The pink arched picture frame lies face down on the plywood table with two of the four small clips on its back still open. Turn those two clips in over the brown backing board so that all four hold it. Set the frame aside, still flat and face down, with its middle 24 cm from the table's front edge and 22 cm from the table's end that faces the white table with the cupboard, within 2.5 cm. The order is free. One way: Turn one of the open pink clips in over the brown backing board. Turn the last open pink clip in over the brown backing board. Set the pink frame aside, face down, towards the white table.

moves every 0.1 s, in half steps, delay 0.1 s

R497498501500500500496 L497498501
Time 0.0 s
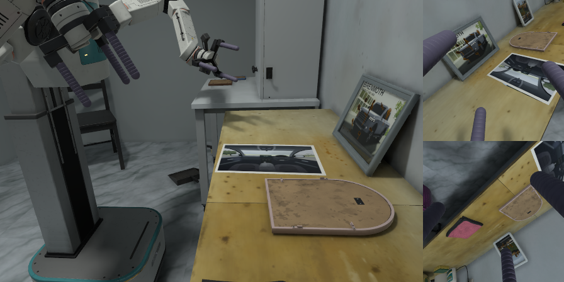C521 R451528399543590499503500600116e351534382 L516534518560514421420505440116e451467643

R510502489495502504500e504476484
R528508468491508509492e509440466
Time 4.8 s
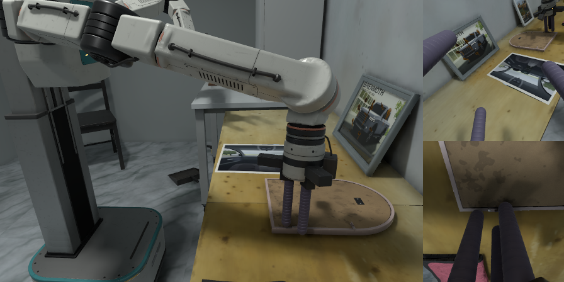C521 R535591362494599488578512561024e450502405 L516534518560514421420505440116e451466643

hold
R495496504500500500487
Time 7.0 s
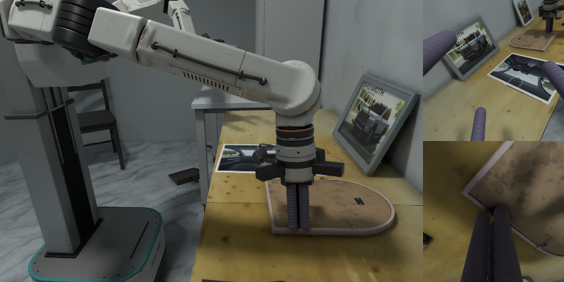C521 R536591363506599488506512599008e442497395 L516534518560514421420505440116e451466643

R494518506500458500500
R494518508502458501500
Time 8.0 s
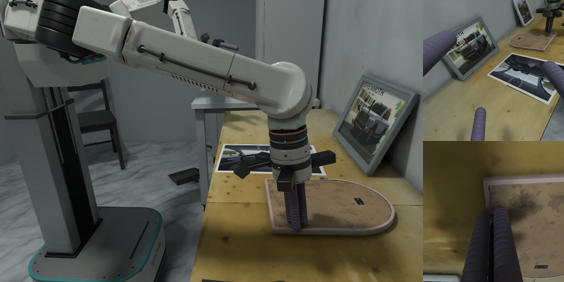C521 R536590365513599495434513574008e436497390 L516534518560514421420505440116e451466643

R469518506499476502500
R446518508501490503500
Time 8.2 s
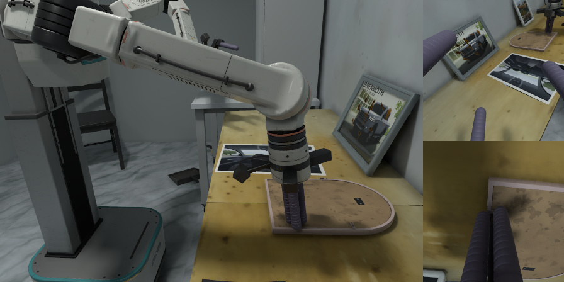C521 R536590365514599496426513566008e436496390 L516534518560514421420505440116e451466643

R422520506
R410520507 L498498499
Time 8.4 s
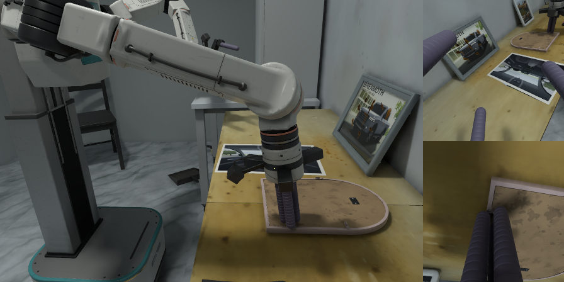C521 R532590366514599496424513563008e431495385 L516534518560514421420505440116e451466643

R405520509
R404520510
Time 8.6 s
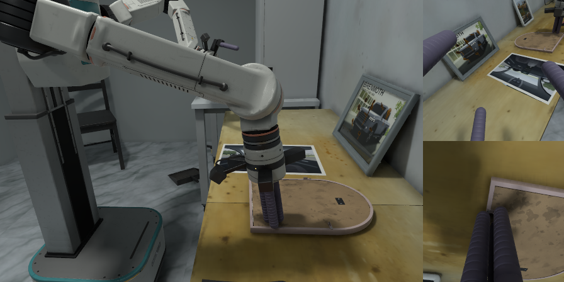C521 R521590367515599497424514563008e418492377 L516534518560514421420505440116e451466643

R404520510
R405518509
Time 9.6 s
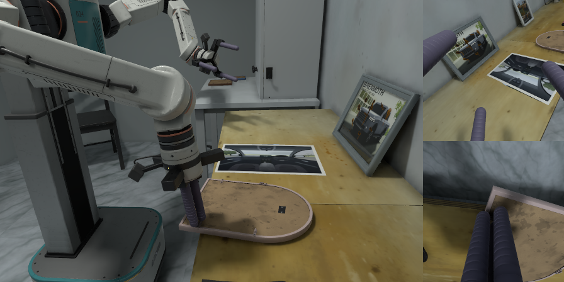C521 R488590370513599496428512568009e388490367 L516534518560514421420505440116e451466643

R518448539501492507500
R536468564501484512500e567490510 L496498503
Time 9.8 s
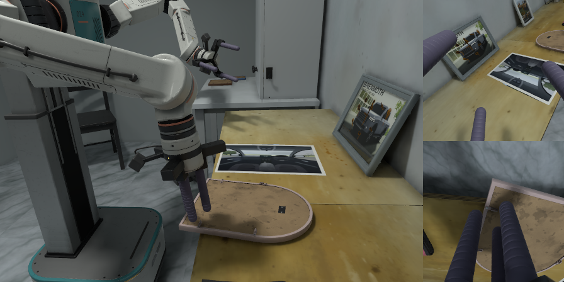C521 R488584371512599496429512569027e387489367 L516534517560514421420505440116e451466643

R550484581501478514500e590492518
R552494586501476516504
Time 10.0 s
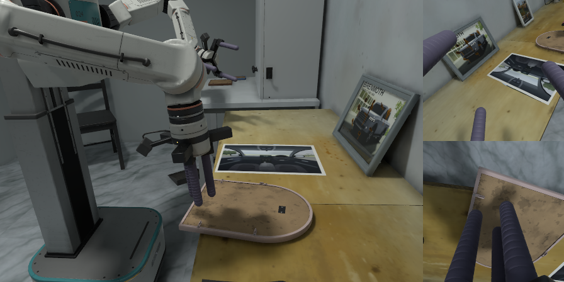C521 R492580377508600497424508565027e393488368 L516533518560514421420505440116e451467643

R550496585501478516500
R548496584501478516500 L496498503
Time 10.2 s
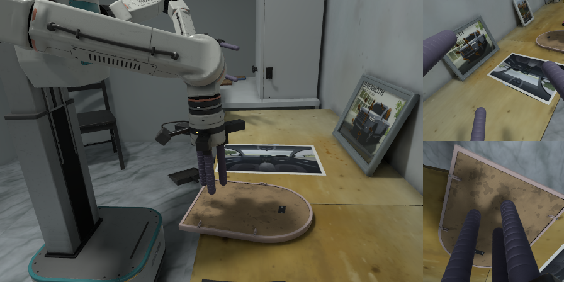C521 R498580387502600498418503558031e404487371 L516534518560514421420505440116e451466643

R548494584501478514500
R546494583501478514503
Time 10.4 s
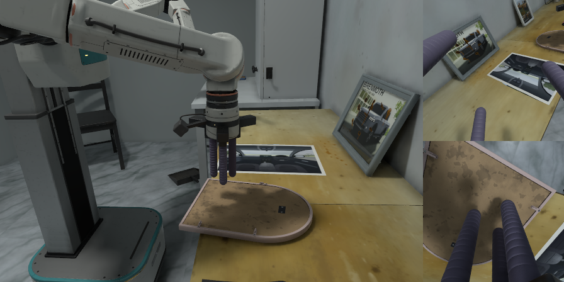C521 R505579398495600498413496549031e420485378 L516534518560514421420505440116e451466643

R540496571501480512500
R532496555500486509500
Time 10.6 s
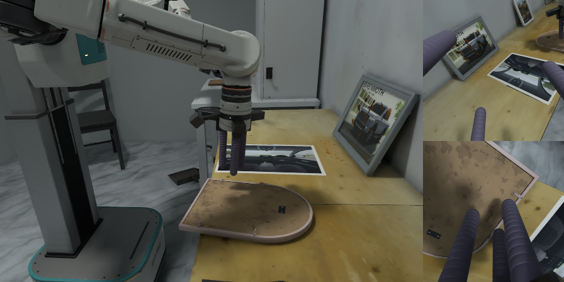C521 R509579405490600498410492543034e425484381 L516534518560514421420505440116e451466643

R516498529500492504500
hold
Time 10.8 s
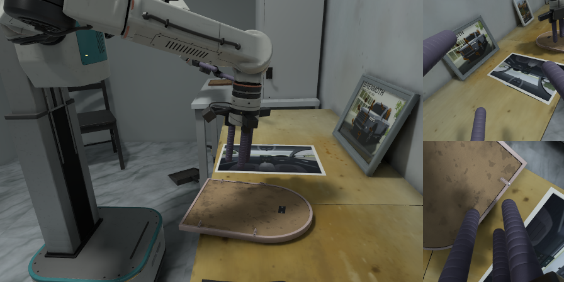C521 R513579411487599497408489538034e432484386 L516534518560514421420505440116e451466643

hold
hold
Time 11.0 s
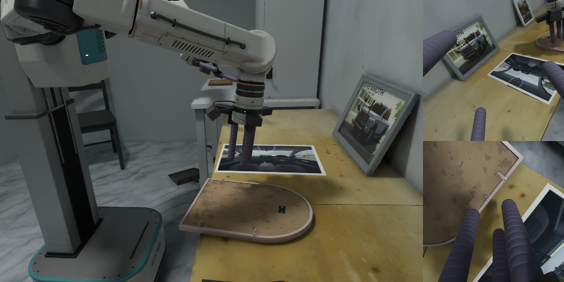C521 R514579413486599497408488537034e433484387 L516534518560514421420505440116e451466643

hold
R499498502
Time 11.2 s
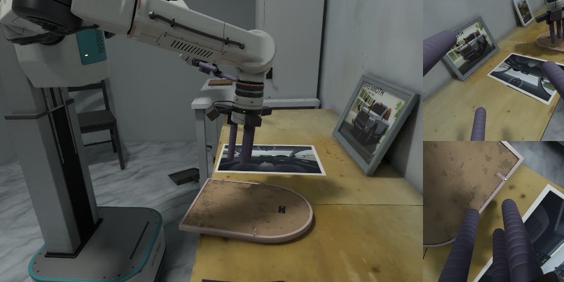C521 R514579412486599497408488537034e433484387 L516534518560514421420505440116e451466643

hold
R500498500
hold
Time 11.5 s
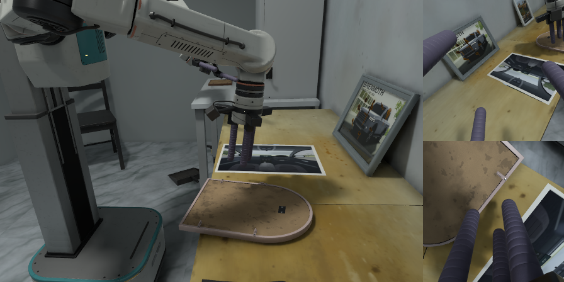C521 R514579412486599497408488537034e433484387 L516534518560514421420505440116e451466643

hold
hold
R512506490500508500497
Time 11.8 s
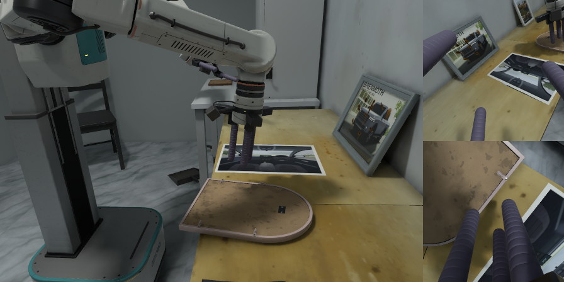C521 R514579412486599497408488537034e433484387 L516534518560514421420505440116e451466643

R528512481500516500495
R539516473500520500500
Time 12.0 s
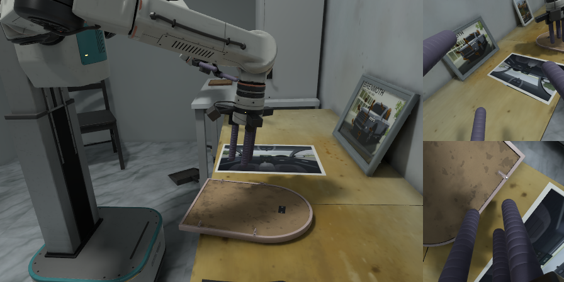C521 R515580411486599497409488539033e434484388 L516534518560514421420505440116e451466643

R540520471500522500495
R532528478501518498500
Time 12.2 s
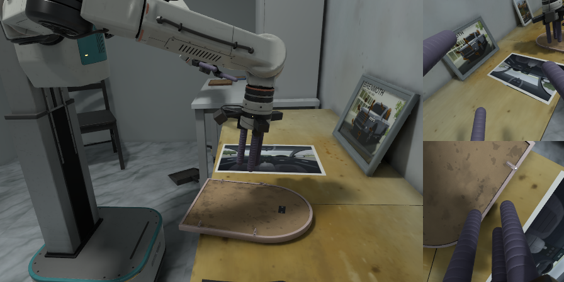C521 R520582409486599499412488546029e437486390 L516534518560514421420505440116e451466643

R517536489501510498500
R506534497
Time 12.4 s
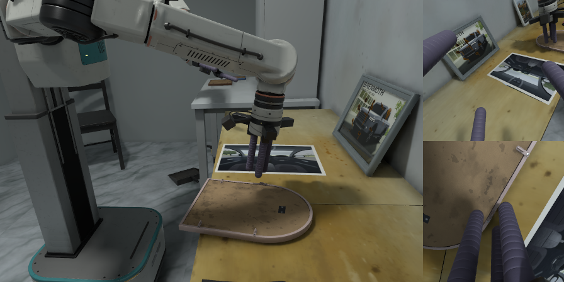C521 R524585406486599500416488552024e440489393 L516534518560514421420505440116e451466643

R500522500
R497510501498500499500
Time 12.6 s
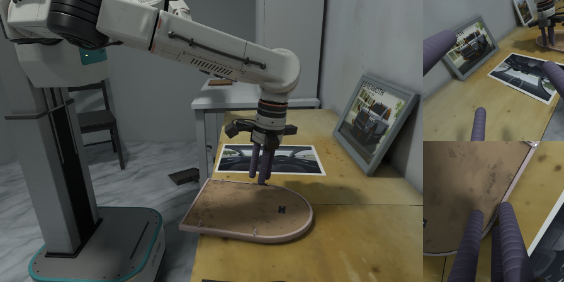C521 R525589405486599501416488553024e441491394 L516534518560514421420505440116e451466643

hold
hold
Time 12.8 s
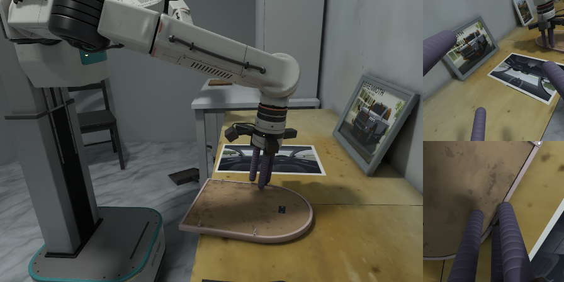C521 R525590405486599500416488553024e442492395 L516534518560514421420505440116e451466643

R499498502500500500486
hold
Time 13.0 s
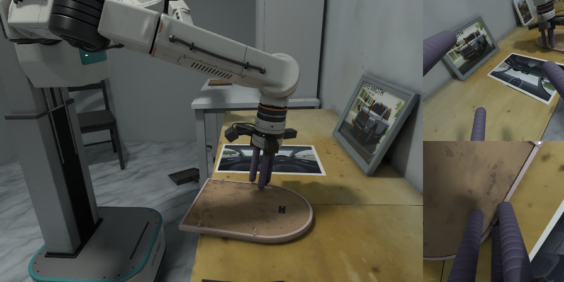C521 R525591405486599500416488553024e442492395 L516534518560514421420505440116e451466643

hold
hold
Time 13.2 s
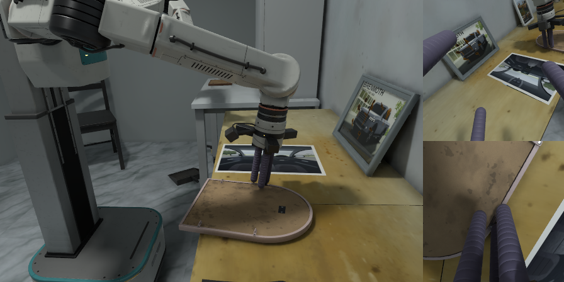C521 R525591405486599500416488553010e442492395 L516534518560514421420505440116e451466643

R497498501500500500490
R497506501
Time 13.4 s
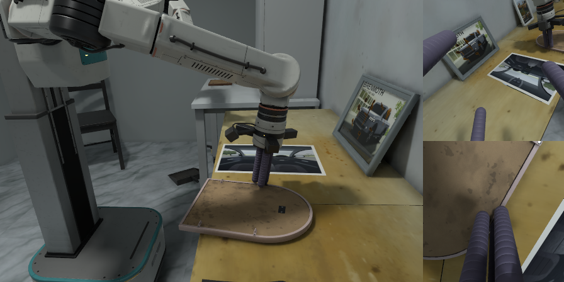C521 R525591405486599500416488553009e442492395 L516534518560514421420505440116e451466643

R499512502500496500500
R500516500500482500500
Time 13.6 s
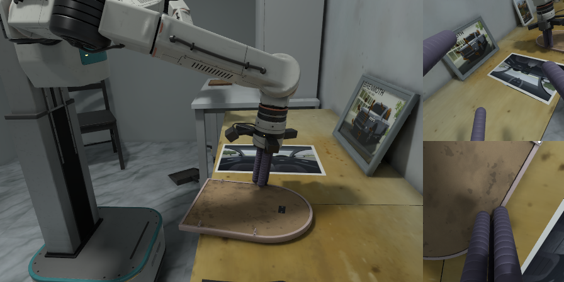C521 R525591405486599500416488554009e442492395 L516534518560514421420505440116e451466643

R499518497500468500500
R500518496500462500500
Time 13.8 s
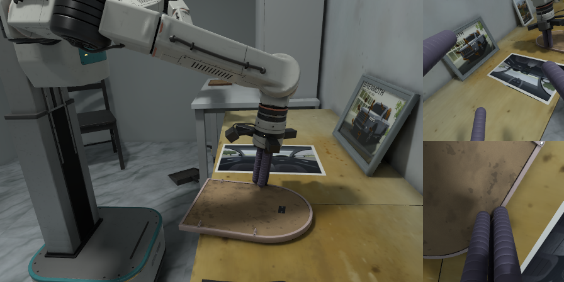C521 R525591405486599499414488549008e442492396 L516533518560514421420505440116e451466643

R500518496500458500500
R500518496501458498500
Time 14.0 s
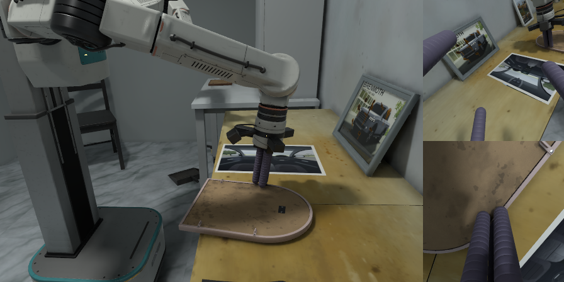C521 R525591405486599497408488537008e443492396 L516534518560514421420505440116e451466643

R498518495500458500500
R499518493500458500500
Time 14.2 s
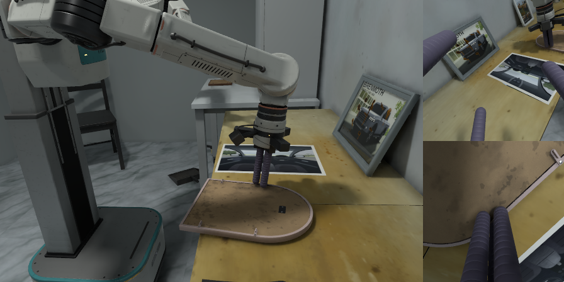C521 R525591404487599495403488523008e443491396 L516534518560514421420505440116e451467643

R501518494500458500500e501512503
R501518494500458500500
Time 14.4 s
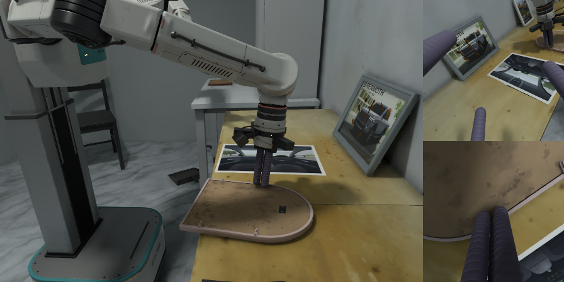C521 R525591404488599494401488508008e443491396 L516534518560514421420505440116e451467643

R501520494500460500500
R501520494500460500500
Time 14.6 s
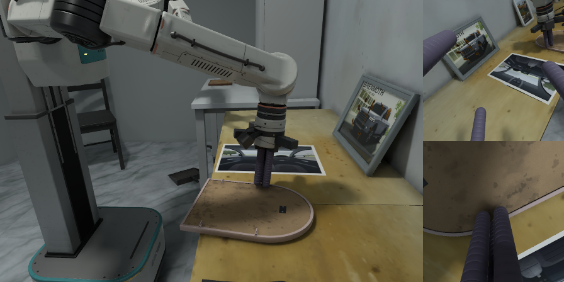C521 R526590403489599492401488493008e443491396 L516533518560514421420505440116e452466642

R501520494498458499500
R503520495498458499500
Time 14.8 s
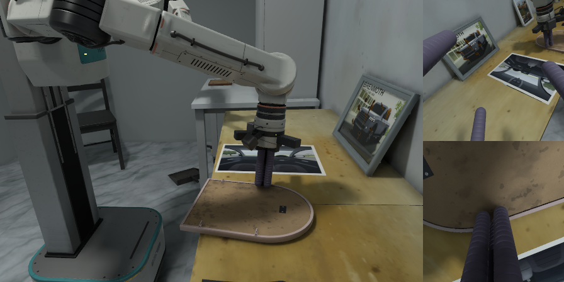C521 R526590403490599490404488475008e442490395 L516534518560514421420505440116e452466642

R503520495500458500500
R503520495500458500500
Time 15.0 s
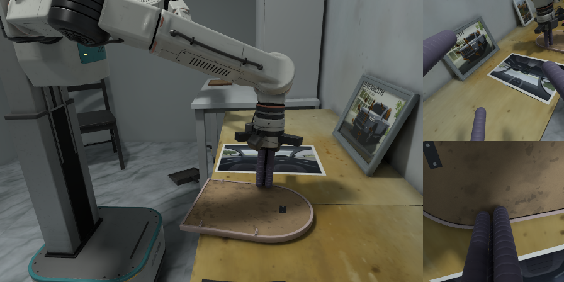C521 R527590403492599488407488464008e442490395 L516534518560514421420505440116e452466642

R503520495500460500500
R503520495500460500500
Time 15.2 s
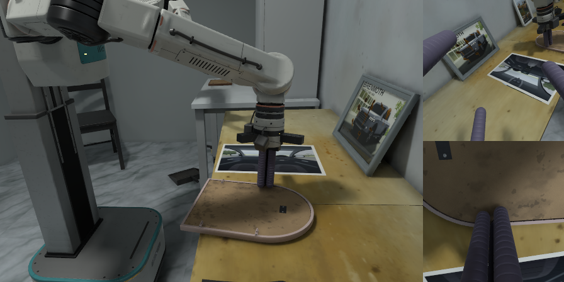C521 R527590402493599487414488451008e442489395 L516534518560514421420505440116e452466642

R502520496501460498500
R504520497501458498500
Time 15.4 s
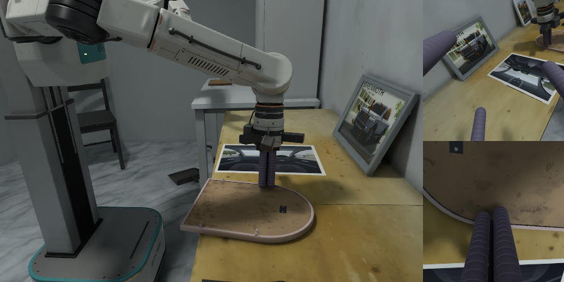C521 R528590402495599487422488439008e442489395 L516534518560514421420505440116e452466642

R504520497500458500500
R504520497500460500500
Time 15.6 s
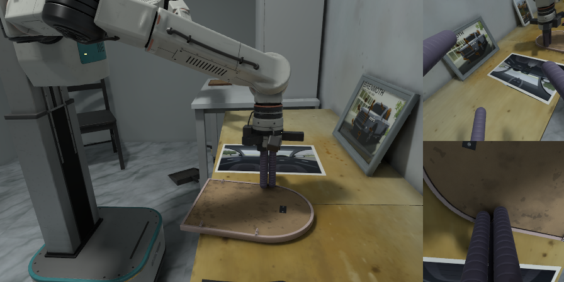C521 R528590402498599487435489425008e441488394 L516534518560514421420505440116e452466642

R504520497500460500500
R504520497500458500500
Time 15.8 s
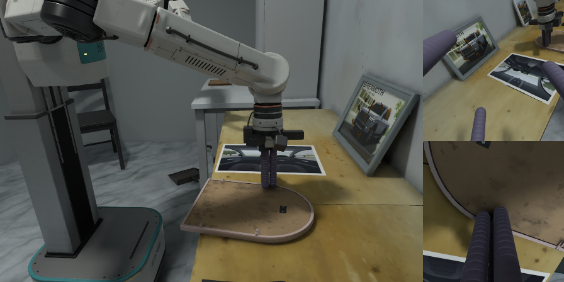C521 R529590402500599486443489419008e441488394 L516534518560514421420505440116e452466642

R503520499500460500500
R491518500500472500500
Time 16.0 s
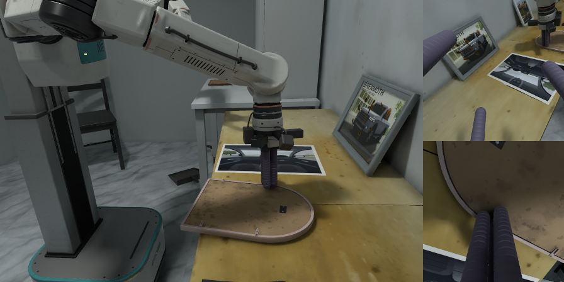C521 R529590402501599486456488411008e440488393 L516534518560514421420505440116e452466642

R478518502500482500500
R462518503499486502500
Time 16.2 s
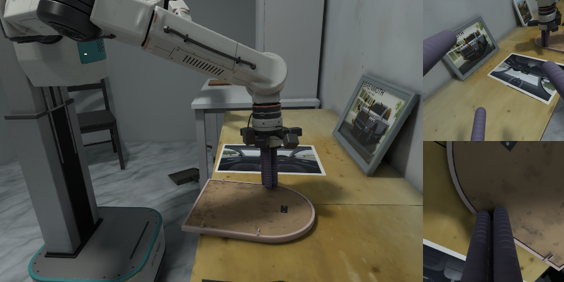C521 R530590402504599487466489407008e439487392 L516534518560514421420505440116e452466642

R452518504501486503500
R455518503501488503500
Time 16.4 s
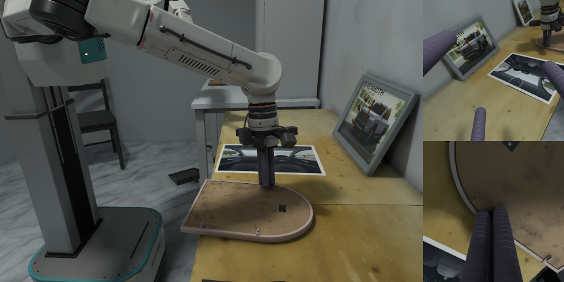C521 R526590403505599487472489405008e435486388 L516534518560514421420505440116e452466643

R463514501501492503500e481508485 L498498499
R474506498500504504500e490510493
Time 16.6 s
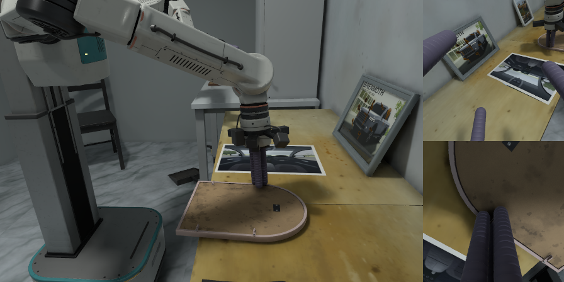C521 R523590403506599487475489404008e434486387 L516534518560514421420505440116e452466643

R484492496498514504518e498500499
R492468498499512502500
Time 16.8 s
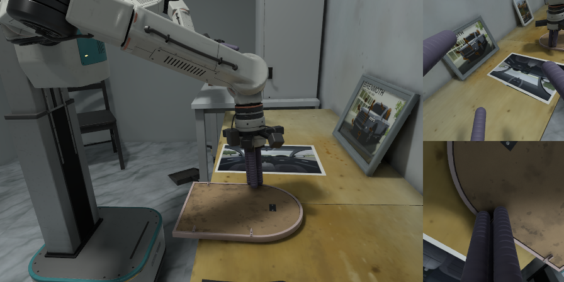C521 R521590403505599487475489404008e432486386 L516534518560514421420505440116e451467643

R496448500
R497460501
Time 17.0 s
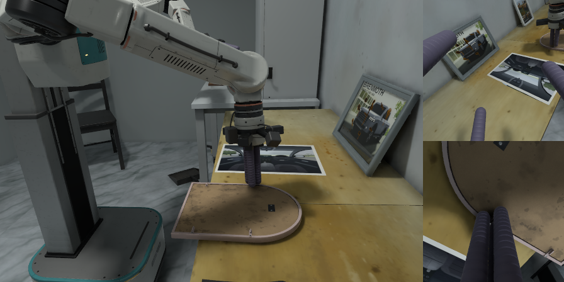C521 R520588403504599487470489405013e431485385 L517534518560514421420505440116e451466643

hold
L497500501
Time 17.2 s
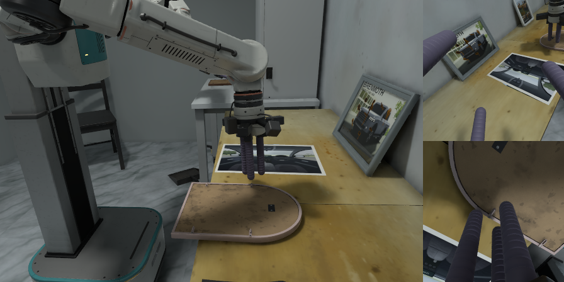C521 R520583403504599487469489405026e430482385 L516534518560514421420505440116e451466643

hold
hold
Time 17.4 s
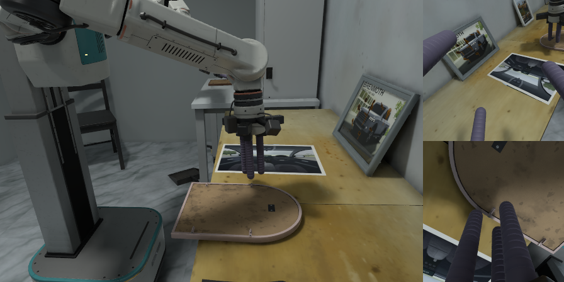C521 R520583403503599487470489405026e430482385 L516534518560514421420505440116e451466643

hold
hold
hold
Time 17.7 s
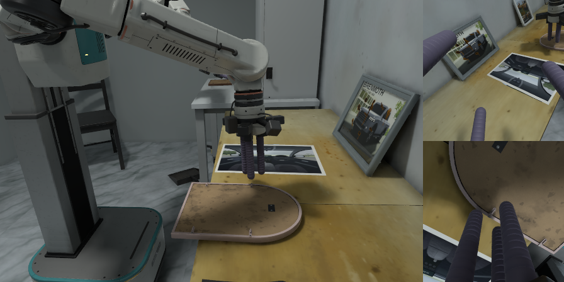C521 R520583403503599487470488405026e430482385 L516534518560514421420505440116e451466643

R497498501
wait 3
R497490501e505494503 L499490502e504494497
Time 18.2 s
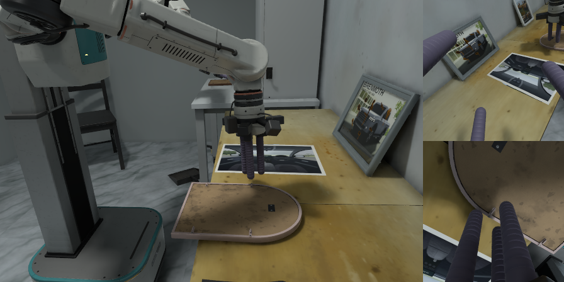C521 R520583403503599487470488405026e430482385 L516534518560514421420505440116e451466643

R497474501e505478503 L499474502e504478497
R497458501e505464503 L497460501e504462497
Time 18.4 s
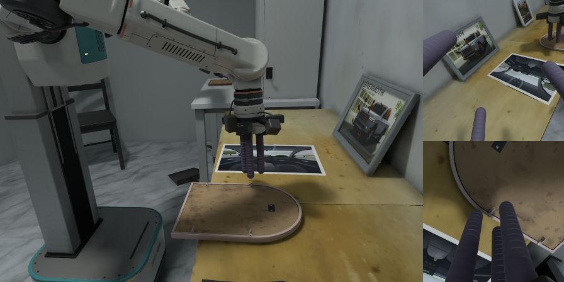C521 R520582403503599487470488405026e430482385 L516532518560514421420505440116e451466643

R497448501e504456505 L496450500e502454496
R497446501e504454505 L497446501e499454497
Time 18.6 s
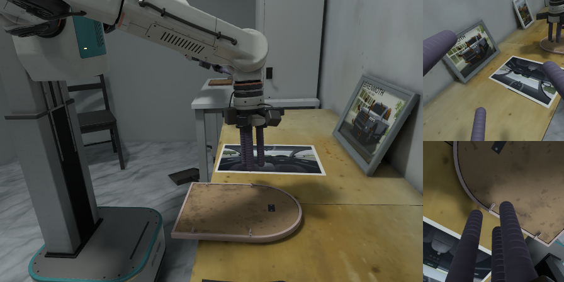C521 R520577403503599487470489405026e430478385 L516527518560514421420505440116e451461643

R499450502e504460505 L499450502e500458500
R497456501e505462503 L499456502e504460497
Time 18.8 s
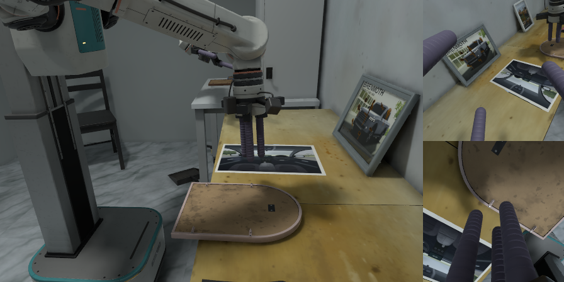C521 R520571403504599487470489405026e430472385 L516521518560514421420505440116e451456643

R498456499e507458504 L497456501e505458496
R498456499e506458506 L497456501e505458496
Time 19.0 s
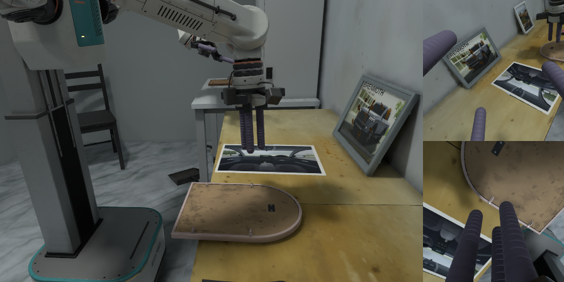C521 R520566403503599487470489405026e430468384 L516517518560514421420505440116e450451643

R499462502e507462504 L497462501e507462495
R497476501e509474505 L497476501e510474494
